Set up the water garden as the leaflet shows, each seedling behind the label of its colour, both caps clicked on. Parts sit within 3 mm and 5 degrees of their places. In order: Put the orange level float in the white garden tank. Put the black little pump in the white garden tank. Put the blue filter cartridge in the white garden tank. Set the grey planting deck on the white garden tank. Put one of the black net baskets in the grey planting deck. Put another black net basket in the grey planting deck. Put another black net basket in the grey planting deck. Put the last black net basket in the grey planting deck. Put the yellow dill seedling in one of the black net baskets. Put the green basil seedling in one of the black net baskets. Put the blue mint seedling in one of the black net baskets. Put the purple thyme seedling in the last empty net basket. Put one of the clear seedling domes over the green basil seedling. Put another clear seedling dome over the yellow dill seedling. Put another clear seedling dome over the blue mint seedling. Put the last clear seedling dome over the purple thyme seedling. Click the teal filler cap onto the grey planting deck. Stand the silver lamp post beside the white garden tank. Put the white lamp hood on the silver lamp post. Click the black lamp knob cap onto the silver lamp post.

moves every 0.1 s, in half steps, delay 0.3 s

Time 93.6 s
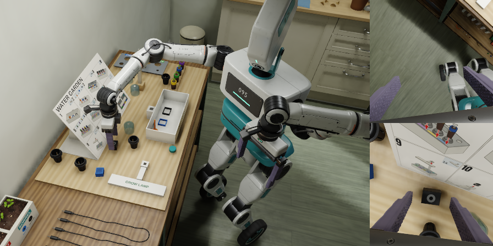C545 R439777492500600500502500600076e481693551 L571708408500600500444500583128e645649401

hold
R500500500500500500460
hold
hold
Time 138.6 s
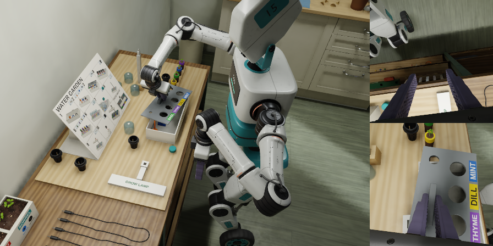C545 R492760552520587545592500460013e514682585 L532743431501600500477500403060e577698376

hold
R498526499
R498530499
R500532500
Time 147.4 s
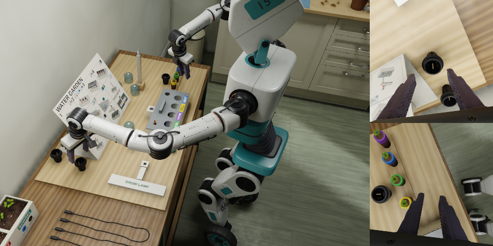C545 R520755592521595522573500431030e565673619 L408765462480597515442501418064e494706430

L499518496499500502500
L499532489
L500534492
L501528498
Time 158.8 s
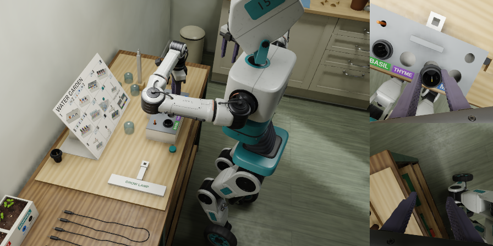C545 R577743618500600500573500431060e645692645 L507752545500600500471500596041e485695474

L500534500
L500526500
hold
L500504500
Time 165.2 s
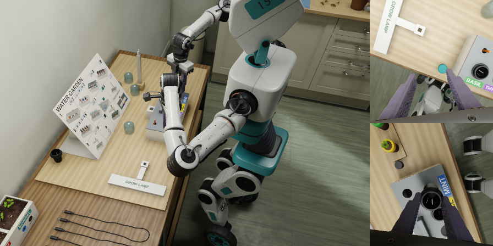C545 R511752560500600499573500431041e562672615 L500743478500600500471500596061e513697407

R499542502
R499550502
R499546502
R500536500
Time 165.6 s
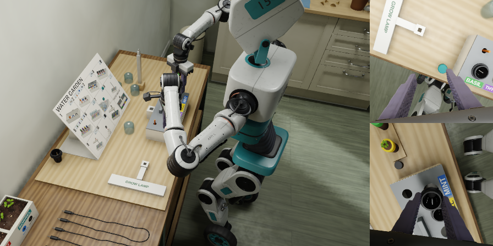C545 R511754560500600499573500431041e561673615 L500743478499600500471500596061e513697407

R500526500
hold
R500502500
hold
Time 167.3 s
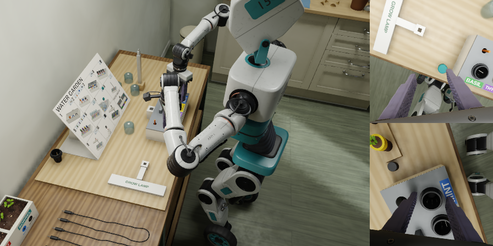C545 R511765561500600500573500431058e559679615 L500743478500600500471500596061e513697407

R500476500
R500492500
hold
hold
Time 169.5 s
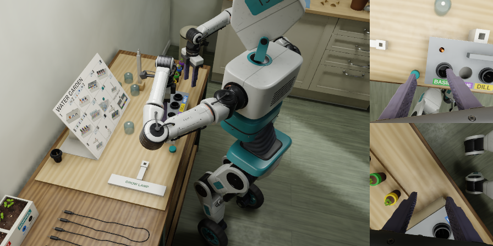C545 R525758582500600500553500415058e588676622 L495743505500600500496500600061e489697433

L439482480503462484500
L417474471504448478500
L405470469507442475500
L398470469511438476500
L397470469513438479500
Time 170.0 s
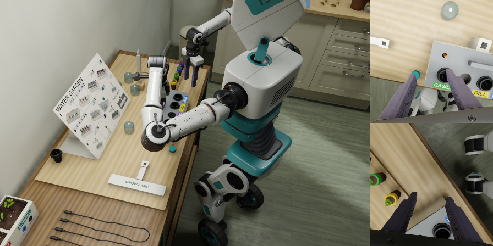C545 R526758582500600500553500415058e588676622 L488741503506600502482499598061e490698430

L394468470516438482500
L393468474518438482500
L390468475519436485500
L389468475522436488500
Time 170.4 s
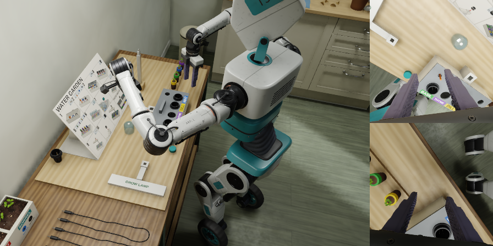C545 R525758582500600500553500415058e588676622 L466735496521596516440500580054e492698428

L387466474523438492500
L385466474525438495500
L382466475526436497500
L379466472527436500500
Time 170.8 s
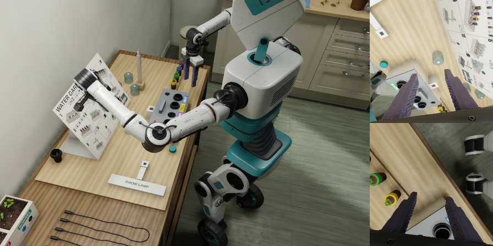C545 R525758582500600500553500415058e588676622 L442728490520589541410501543054e490698431

L377466471526436504500
L376470469525434507500
L372480468526434510500
L376496463525436514500
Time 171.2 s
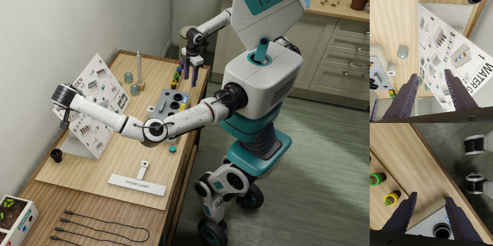C545 R525758582500600500553500415058e588676622 L417720483499578563400501497054e487696435

L397510469519448514500
L425516478514462510500
L459510490507478506500
L486502498
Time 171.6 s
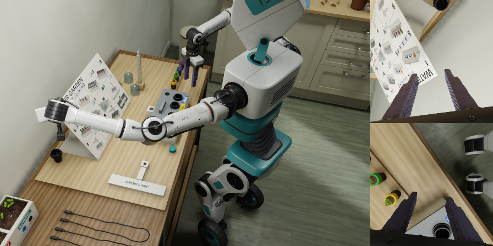C545 R525758582500600500553500415058e588676622 L390717476463564567413501451054e487697436

hold
hold
L494528484
L492558470
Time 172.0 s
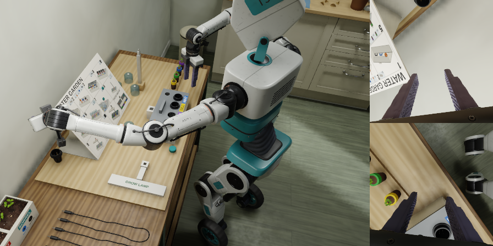C545 R525758582500600500553500415058e588676622 L380719473448558563423500436054e488699434

L494580479
L499594496
L503600505
L503598505
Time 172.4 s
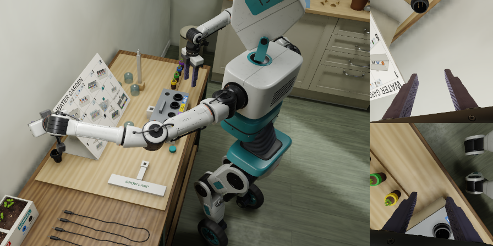C545 R526758582500600500553500415058e588676622 L379725469448558563423500436054e488700434

L502592507
L502578507499500502500
L501544502
hold
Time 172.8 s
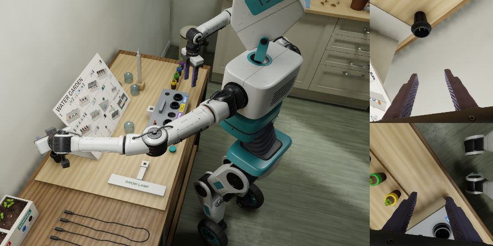C545 R525758582500600500553500415058e588676622 L379746469448557563423500436054e489704432

L500500500
hold
L499504502
L503530505501500498500
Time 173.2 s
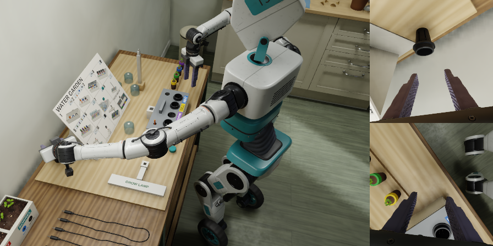C545 R525758582500600500553500415058e588676622 L379757470447557563423499436054e489707432

L505560510
L503564509501502498500
L503550505
L501526502
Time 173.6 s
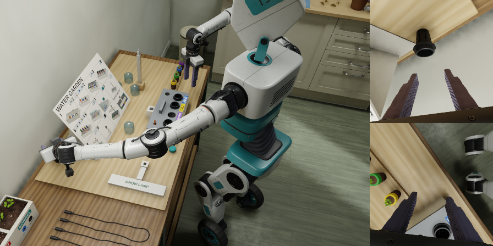C545 R526758582500600500553500415058e588676622 L380760470448557563423500436054e489708433

L500508500
hold
L500500500500500500485
hold
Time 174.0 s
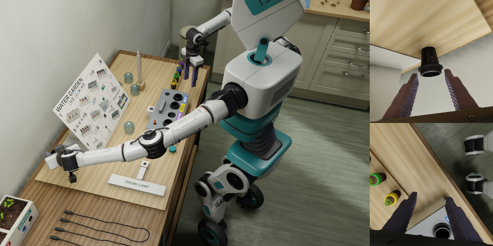C545 R525758582500600500553500415058e588676622 L380771472449557564422501437054e487713436

hold
hold
hold
hold
hold
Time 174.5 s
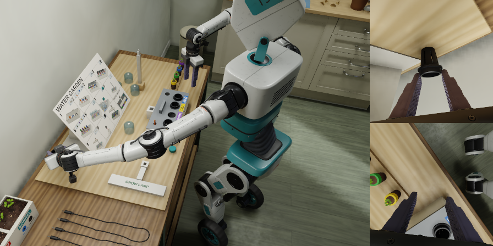C545 R525758582500600500553500415058e588676622 L380771472449557564422501437041e487713436

hold
L510466488500502500500
L525430478500506500500
L556414473500516500500
L584418477500528500500
L603426479500536500500
L611434485502540499500
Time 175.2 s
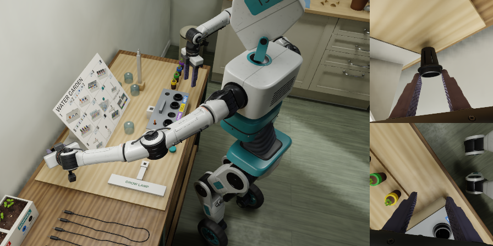C545 R525758582500600500553500415058e588676622 L383763469450557565421500438041e490708432

L615444501502544499500e539468468
L615458522500546500500
L613474549500550500500
L612490571501554498500
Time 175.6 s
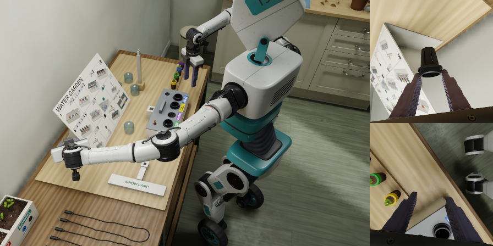C545 R526758582500600500553500415058e588676622 L404747465466557575409500459041e500695420

L611496581501556498500
L611498581500556500500
L611498581502554501500
L609498581501554498500
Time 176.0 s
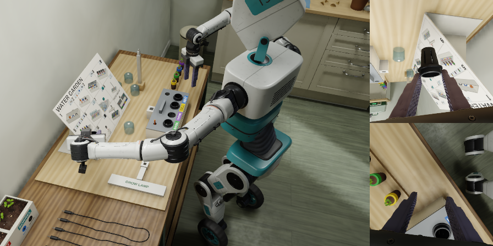C545 R526758582500600500553500415058e588676622 L428740474495558582400500494041e506691416

L608498578501554498500
L607498576501552498500
L605496575502552501500
L605496573502552501500
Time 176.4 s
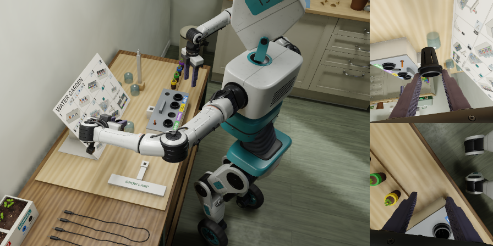C545 R526758582500600500553500415058e588676622 L453740492528558577406500534041e505692417

L603498573501552498500
L602502570501552498500
L600516570500552500500
L593528566500548500500e451550573
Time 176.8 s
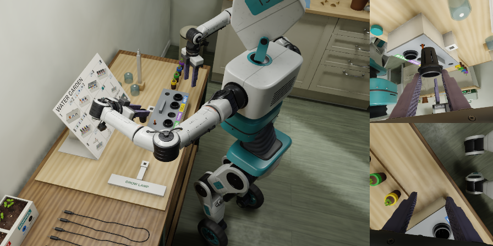C545 R525758582500600500553500415058e588676622 L476739508555558560427500568041e498697422

L578536555501540498500e460540570
L557536540502530499500
L531524522502516501500
hold
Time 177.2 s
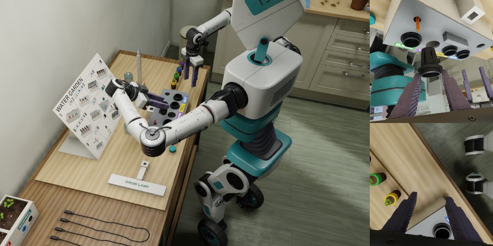C545 R525758582500600500553500415058e588676622 L498743524574558534458501591041e486709437

hold
hold
L497524503
L496548505501500498500
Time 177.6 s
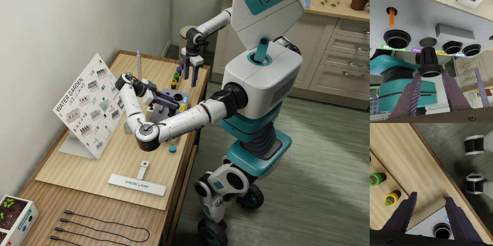C545 R525758582500600500553500415058e588676622 L506748529579558523472500596041e483713445

L497556503
L498554499
L500542500
L500528500
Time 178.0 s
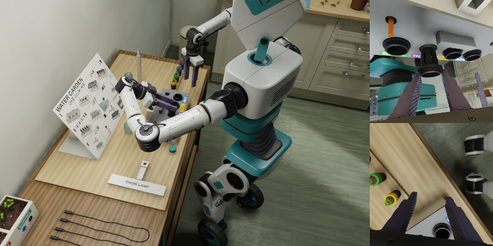C545 R526758582500600500553500415058e588676622 L506753530579557523472500596041e483715445

L500514500
L500504500
hold
hold
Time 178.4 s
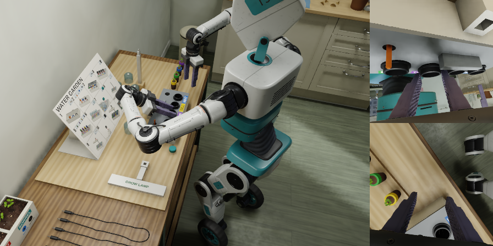C545 R525758582500600500553500415058e588676622 L505762530579557523472500596041e483718446

L500502500500500500512
hold
hold
hold
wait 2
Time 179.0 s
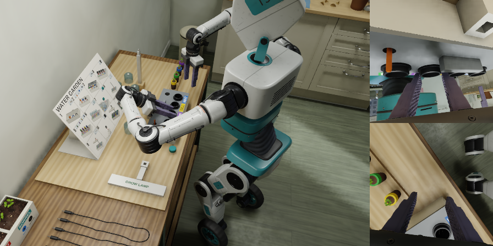C545 R526758582500600500553500415058e588676622 L505763530579557523472500596049e483718446

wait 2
R535494517 L500488500
R571488536 L500474506499498502513
R596482550 L501468538493494515500
R607480553 L501472573489488528500
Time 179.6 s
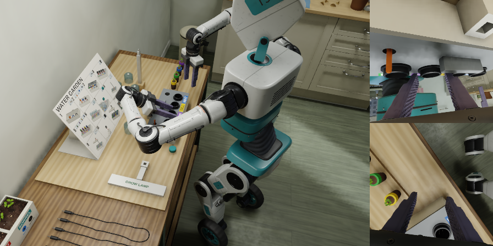C545 R526758582500600500553500415058e588676622 L505763530579557523472500596053e483718446

R613480555 L499482600487484536500
R612480557e626494534 L500492613483482541500
R614480557 L498500618481480542500
R614480557 L498504618481480542500
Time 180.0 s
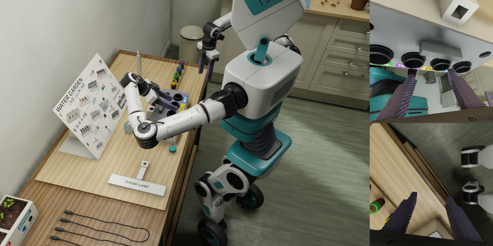C545 R548754593499600500553500415058e607673633 L505756541568569524466501594066e481716450

R614480557501500496500 L498506616479480542500e492466644
R615478555 L496506616477478543500e508456653
R615478555 L497510614477478541500e529454661
R610480556 L498514610476480539500
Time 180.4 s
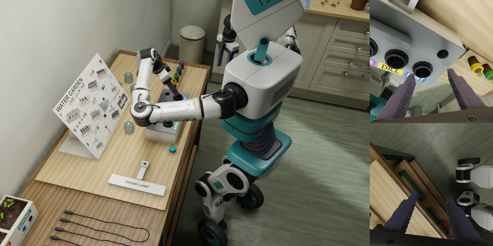C545 R573749606499600499553500415058e637675639 L505756567540589520453501588066e475714476

R598484550 L497512593478484533500
R576486538 L497510572482486526500
R544492520 L497508539489492516500
hold
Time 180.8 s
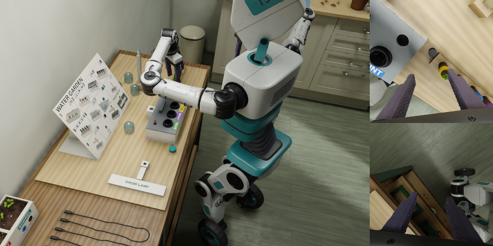C545 R597745617499600499553500415058e667686634 L505758591509599506440501580066e481704511

R499498502
hold
hold
hold
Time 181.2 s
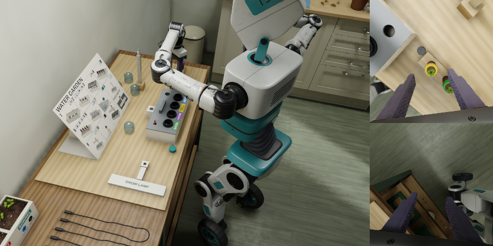C545 R605743621500600500553500415058e678693629 L505759599500600499436500577066e491700526

L502530501
L502556501502500501500
L502558501
L500544500
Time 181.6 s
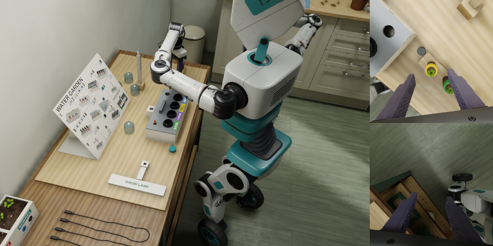C545 R605743621500600500553500415058e678692630 L505760599500600500436500577066e490700526

L501524498
L500508500
hold
L500500500500500500461
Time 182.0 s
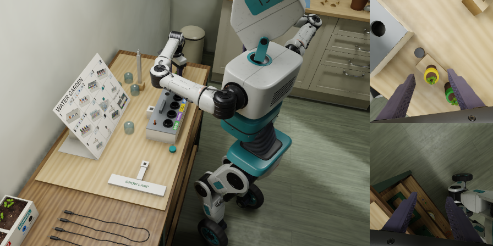C545 R605743621500600500553500415058e677692630 L505771599500600500436500577066e490706525

hold
hold
hold
hold
hold
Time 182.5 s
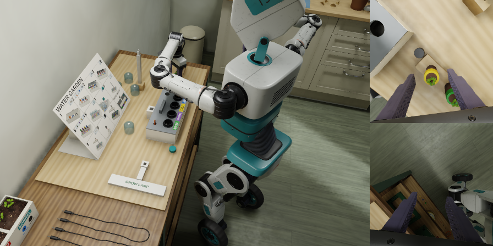C545 R605743621500600500553500415058e677692630 L505771599500600501436499577060e490707525

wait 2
L500470500
L500440494
L502426465500506500500
L503422434499514498500
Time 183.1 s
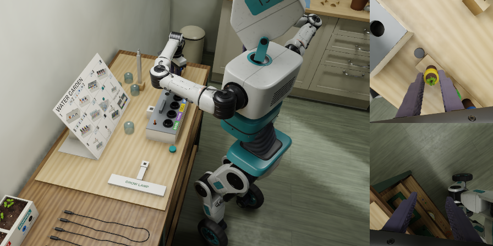C545 R605743621500600500553500415058e677692630 L505771599500600501436499577029e490707525

L503422415499518498500
L503430407500520500500e463460428
L504450395498524499500e465460416
L505470385496524499500
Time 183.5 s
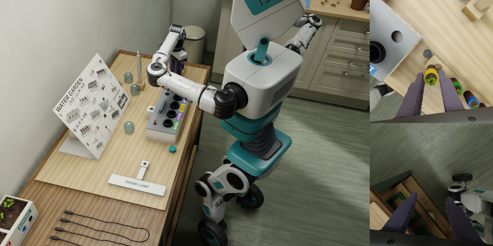C545 R605743621500600500553500415058e677692630 L505756591500600501440500580029e486700519

L505490380498524499500
L504502382498526499500
L504510397497522497500
L503510420497516497500
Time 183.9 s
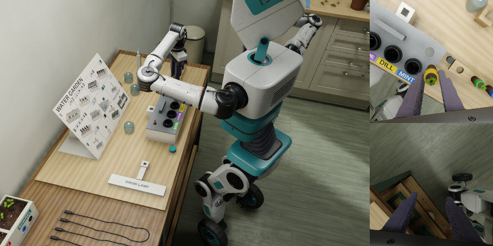C545 R605743621500600500553500415058e678692630 L506745569500600501454499589029e478693500

L503508455496510499500
hold
hold
hold
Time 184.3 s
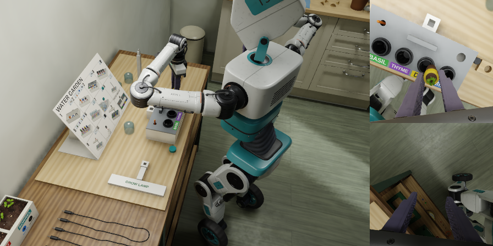C545 R605743621500600500553500415058e678692630 L507746547500600501469499595029e474695480

L500526500
L502550501
L502560501
L500558500
